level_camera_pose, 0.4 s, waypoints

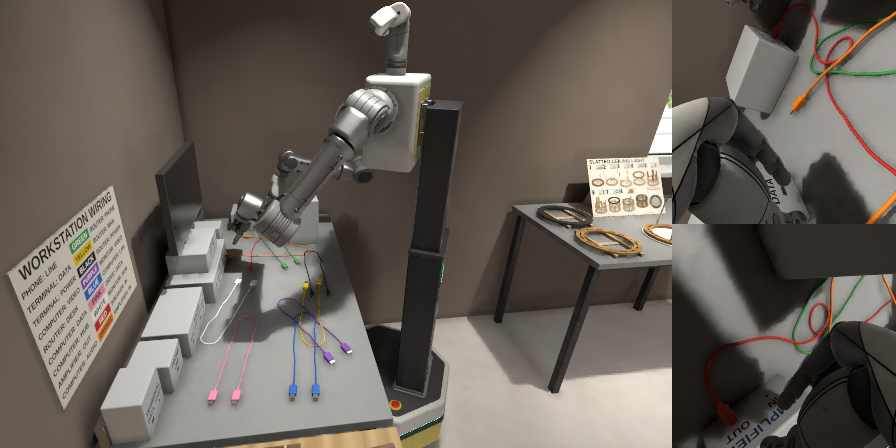R -306 660 1654, -62 68 39, 15 59 -79, 14, tips 15 29 134, 16 73 136, 7 47 80, -11 43 71. L -386 695 1347, -47 88 -4, 7 0 -100, 13, tips 15 -30 134, 16 -72 135, 7 -47 80, -11 -44 71. Base. Camera 776, 1 42 91, 100 -1 0
R424665664438568539515559421014t500500500i500500500m500500500r500500500 L403674587453588496507500400013t500500500i500500500m500500500r500500500 B500500500

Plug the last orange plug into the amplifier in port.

R423665664438568539515559421015i500499500 L403674622494600500483499401014r500500499
